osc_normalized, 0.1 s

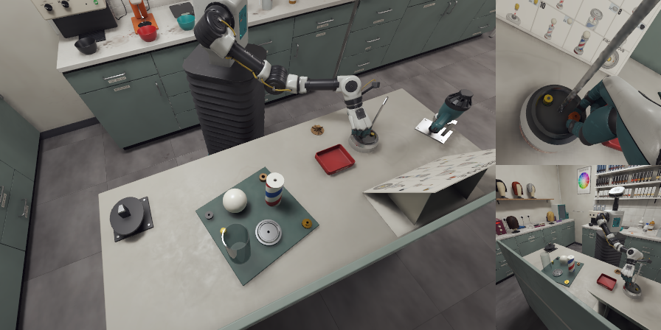R 669 -187 59, 16 7 -98, 58 -81 4, 1, tips 19 35 124, 16 57 125, 6 45 63, -10 42 56, -22 42 51. Base. Camera 470 -988 841, -22 52 -82, 94 34 -4

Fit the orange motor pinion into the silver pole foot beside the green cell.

[0.002, -0.004, -0.019, 0.000, 0.000, 0.000, 1.00, 0.000, 0.000, 0.000, 0.000, 0.000, 0.000, 0.000, 0.000, 0.000, 0.000, 0.000, 0.000, 0.000, 0.000, 0.000, 0.000, 0.000, 0.000]
